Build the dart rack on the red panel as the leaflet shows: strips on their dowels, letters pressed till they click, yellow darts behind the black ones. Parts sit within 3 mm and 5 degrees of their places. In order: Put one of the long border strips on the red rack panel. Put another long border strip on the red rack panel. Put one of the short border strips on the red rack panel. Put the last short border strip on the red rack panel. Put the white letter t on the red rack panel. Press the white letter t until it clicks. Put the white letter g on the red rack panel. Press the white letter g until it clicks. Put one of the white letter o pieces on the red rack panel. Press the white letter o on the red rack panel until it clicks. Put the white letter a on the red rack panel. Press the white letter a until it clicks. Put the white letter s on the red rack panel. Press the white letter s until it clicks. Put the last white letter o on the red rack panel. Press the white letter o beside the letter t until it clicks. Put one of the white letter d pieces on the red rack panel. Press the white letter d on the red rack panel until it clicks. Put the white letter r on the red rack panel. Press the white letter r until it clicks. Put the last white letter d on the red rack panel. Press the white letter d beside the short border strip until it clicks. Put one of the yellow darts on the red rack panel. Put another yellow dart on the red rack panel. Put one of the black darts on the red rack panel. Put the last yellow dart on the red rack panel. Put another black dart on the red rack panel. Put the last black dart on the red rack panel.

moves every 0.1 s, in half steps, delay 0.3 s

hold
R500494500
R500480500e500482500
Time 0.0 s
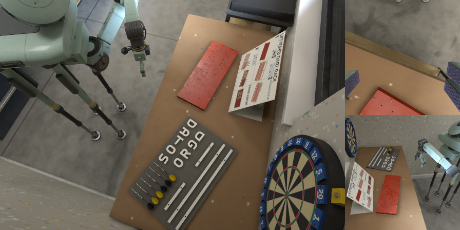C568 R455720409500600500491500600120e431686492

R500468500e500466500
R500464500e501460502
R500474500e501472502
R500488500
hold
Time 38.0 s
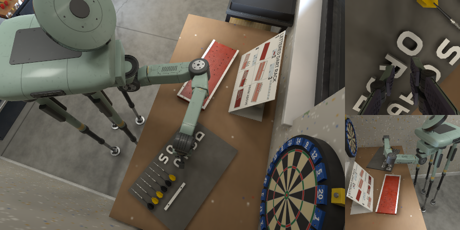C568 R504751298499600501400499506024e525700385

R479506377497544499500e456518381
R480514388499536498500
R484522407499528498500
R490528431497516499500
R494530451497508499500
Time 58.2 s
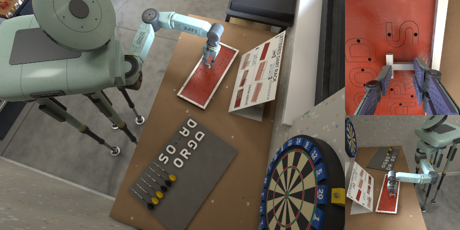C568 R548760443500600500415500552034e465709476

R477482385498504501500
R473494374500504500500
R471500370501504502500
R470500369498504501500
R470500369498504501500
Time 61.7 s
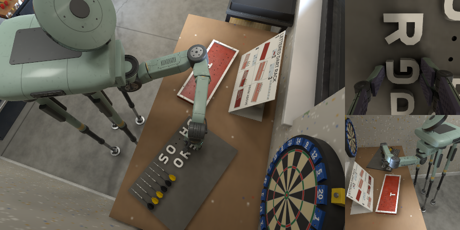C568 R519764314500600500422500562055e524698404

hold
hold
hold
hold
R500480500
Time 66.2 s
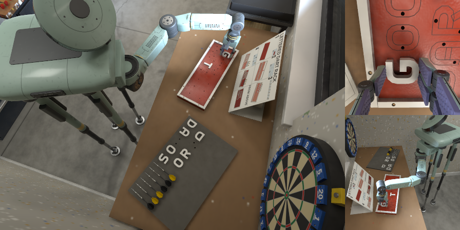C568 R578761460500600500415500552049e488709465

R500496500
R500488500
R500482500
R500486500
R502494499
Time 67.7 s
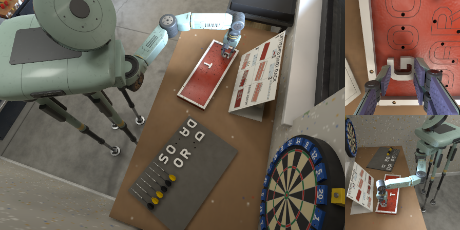C568 R578759460500600500415500552034e488709465

R500512500
R500520500
R500524500
R500526500
hold
hold
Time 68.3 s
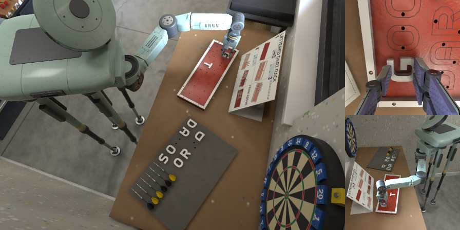C568 R578760459500600500415500552034e488709465

R501504502
R498482496498500501521
R489458476
R477442449
R461458416
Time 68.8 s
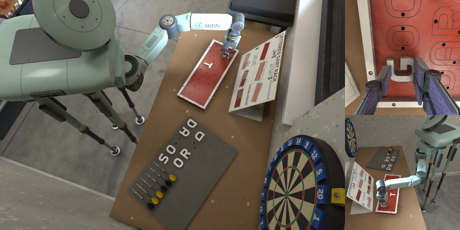C568 R578760459500600500415500552034e488709465

R452482394500502500500
R446496384
R443498378
R444500380498502501500
R444502380498504501500
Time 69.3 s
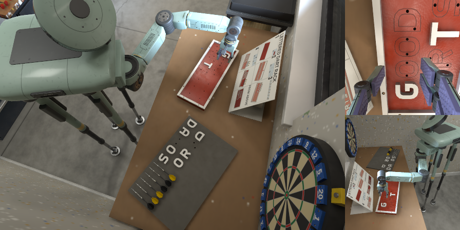C568 R569751440501600500415500553055e484704467

R444502380
R444500376499504503500
R446500379
R445500377498504501500
R444500380
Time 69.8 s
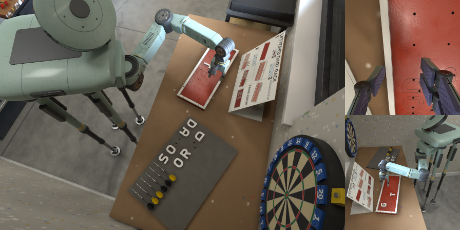C568 R554751409501600501416501554055e484701466

R446500384498502501500
R446500379498504501500
R445500377
R447500381498504501500
R445500377
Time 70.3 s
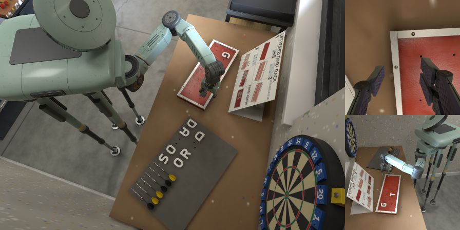C568 R540751377501600501418500557055e494697457

R445500382498504501500
R445500382
R445500382498502501500
R447500381498502501500e554516389
R446500379498504501500e550524382
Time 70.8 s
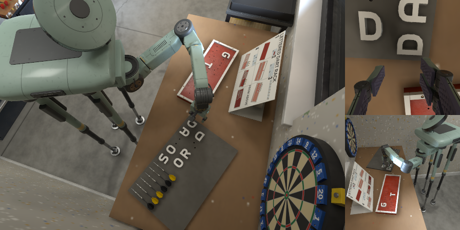C568 R525751345500600501420500559055e510691437

R447502381e535510379
R444502380
R446504384499502498500
R455512399
R460520413497502499500
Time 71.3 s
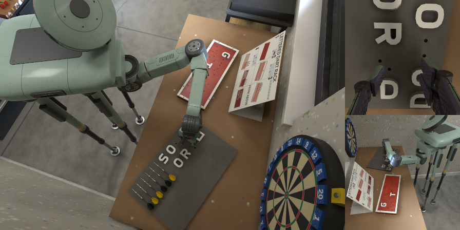C568 R510751314499600500421499561055e522692407

R472528436
R483528459
R494518481
R499506494
hold
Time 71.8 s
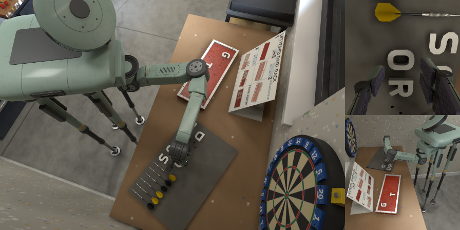C568 R500756291500600501422500562055e523692379

R500500500
R500502500
R502514504
R504526507
R503528505
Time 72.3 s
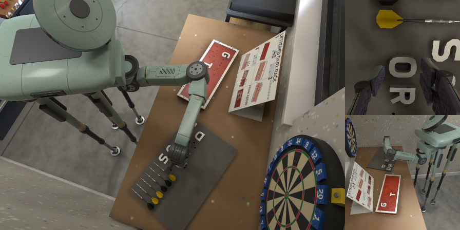C568 R499757289500600500421500562055e523693377

R501522502500502500500
R500514500
R500508500
R500504500
R500502500
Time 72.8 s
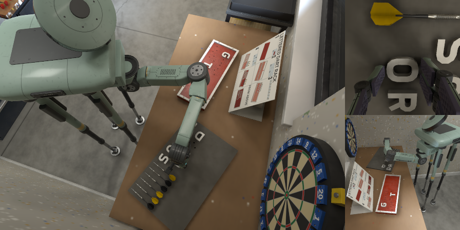C568 R500763290500600500422500563055e524696377

R500500500500500500480
R500500500
hold
hold
hold
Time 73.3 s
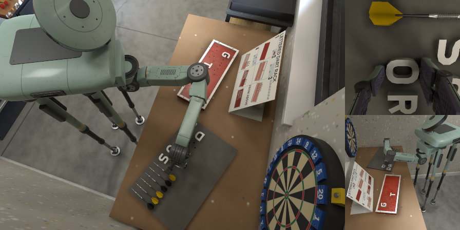C568 R500764290500600500422500563054e524696377

hold
hold
hold
hold
hold
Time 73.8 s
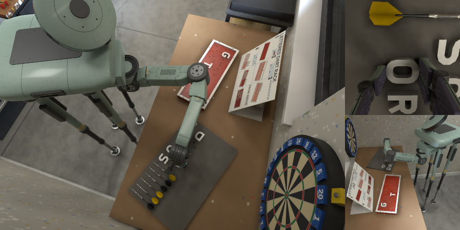C568 R500764290500600500422500563049e524696377

R500480500
R502458504
R511444524
R523444551500498500500
R538460582
R549480608501498502500
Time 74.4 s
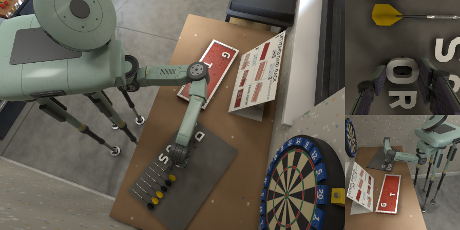C568 R500759290500600499422500563049e523695378

R554494621503498501500
R555498623503496501500
R553500619
R556502620
R557502622502496499500
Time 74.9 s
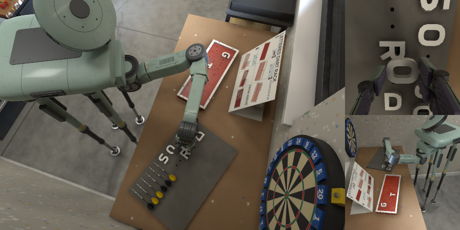C568 R510751313500600499421501561049e522691403

R554500621
R553500619502496499500
R555502618503496501500
R555502618501496502500
R555500623
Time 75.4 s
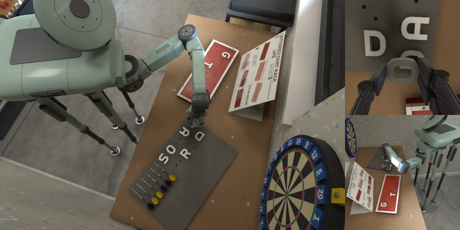C568 R524751345500600499419501559049e513696435

R553500619502496499500
R554500621
R556500620502496499500
R555500618502496499500
R555500623502496499500
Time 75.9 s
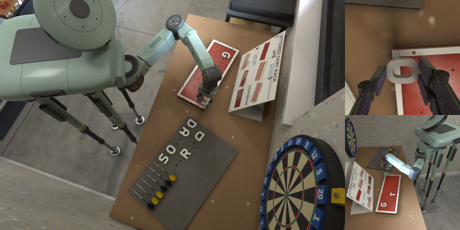C568 R539751376500600499417500556049e497702456

R554500621
R556502620500496500500e470488516
R556502620e476482511
R554500616502498499500e485488506
R554504616504498498500e496502502
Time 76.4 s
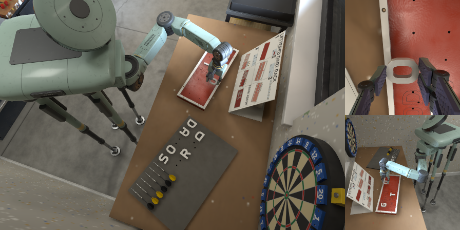C568 R553751408500600499416500554049e485705466

R551512607
R542522586502498499500
R532526563
R520526541
R511518521
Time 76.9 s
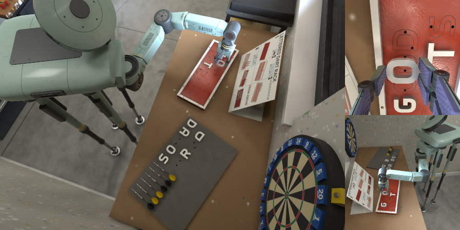C568 R567752439499600499415499552049e482704468

hold
hold
hold
R501506497
R501514497
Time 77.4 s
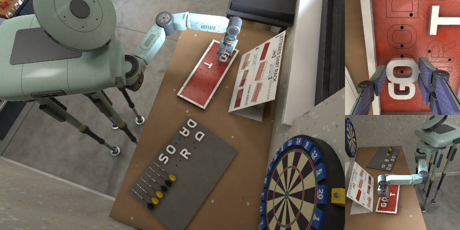C568 R571757449499600500414500552049e484707467

R501518497
R500516500499500498500
R500514500
R500512500500500500510
R500508500500500500506
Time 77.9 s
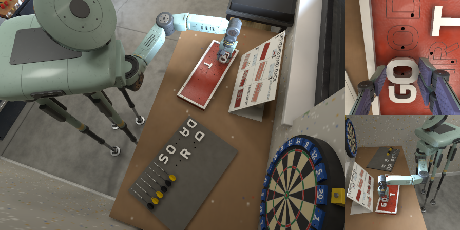C568 R571759449499600500414499552049e484708468

hold
hold
R500498500
R500490500
R500482500
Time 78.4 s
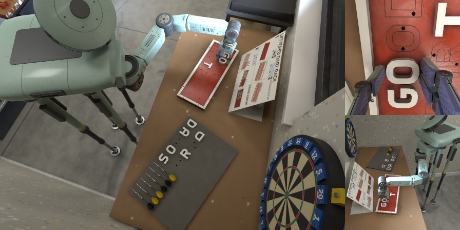C568 R571762449500600500414500552055e483709468

R500486500
R500494500
hold
R500500500500500500479
hold
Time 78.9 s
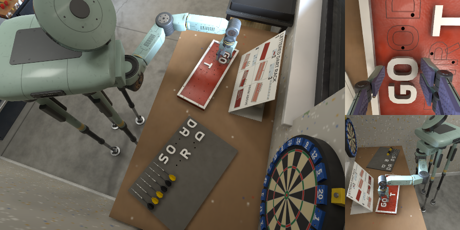C568 R571759449500600500414500552055e483708468

hold
hold
hold
hold
R500504500
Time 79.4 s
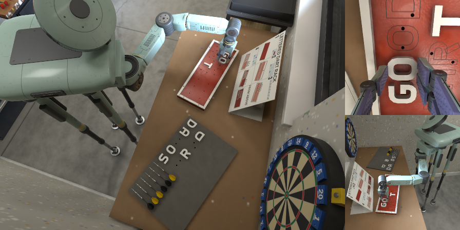C568 R571759449500600500414500552041e483708468

R500510500
R500516500
R500520500
R500524500
R500526500
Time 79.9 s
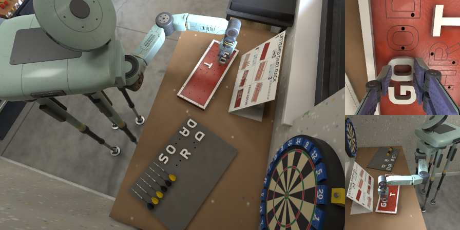C568 R571760449500600500414500552034e483709468

hold
hold
R500504500
R498482496499500503521
R488458474
R474442448
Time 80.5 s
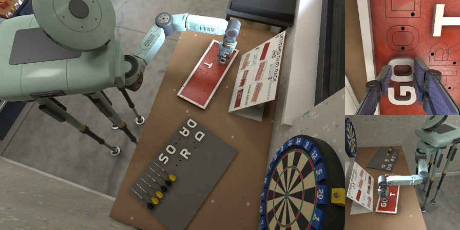C568 R571760449501600500414501552034e483709468

R456460419500502500500
R445482398500504500500
R440494385500504500500
R438498381500504500500
R436500382498504501500
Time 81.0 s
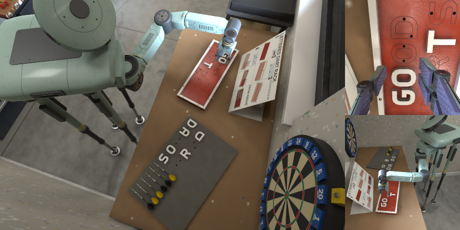C568 R566752439500600500415500552055e482704468

R436500382498504501500
R438500381498504501500
R440500385498504501500
R438500381496506502500
R438500381
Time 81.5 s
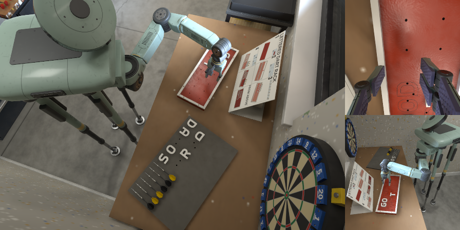C568 R550751408501600501417500555055e482700467

R438500381499504503500
R439500383499506503500
R437500379498506501500
R438500381
R438502381498504501500
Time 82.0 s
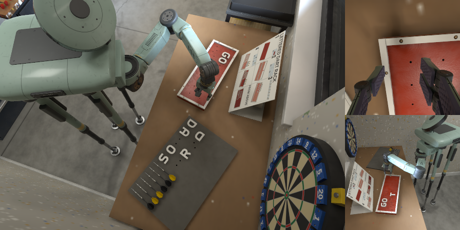C568 R534751378500600501419500558055e493696458

R440506385498504501500e563486407
R447512399e563518411
R456520415498502501500e555530420
R467528436
R477528458
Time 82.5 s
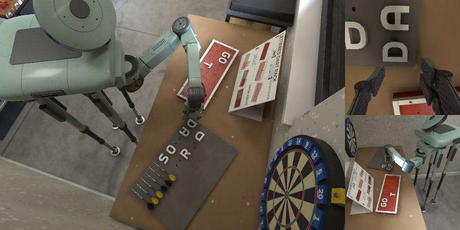C568 R517751347500600501421500562055e509690436

R488518477
hold
hold
hold
R500514500
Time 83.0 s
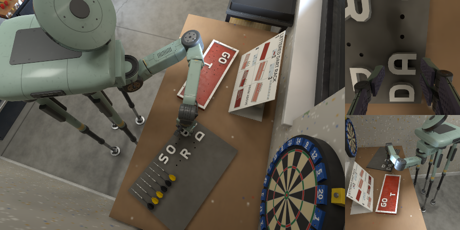C568 R509757332500600501422499562055e518694422

R500528500
R500530500
R500522500
R500514500
R500508500
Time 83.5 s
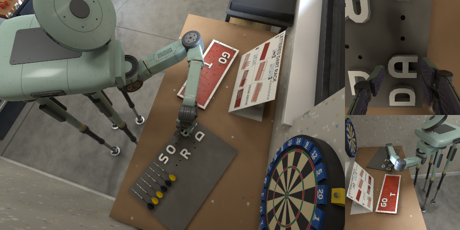C568 R509760332500600500422500562055e519695422

R500504500
hold
hold
R500500500499500498480
hold
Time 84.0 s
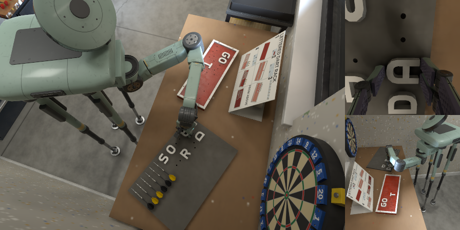C568 R509764332500600500422500562055e519697421

R501500502500500500500
hold
R500500500
hold
hold
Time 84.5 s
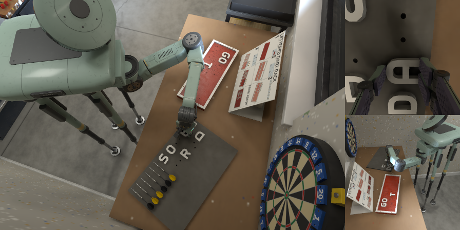C568 R509764332500600500422500562050e519697422

hold
hold
hold
R500480500
R501456502
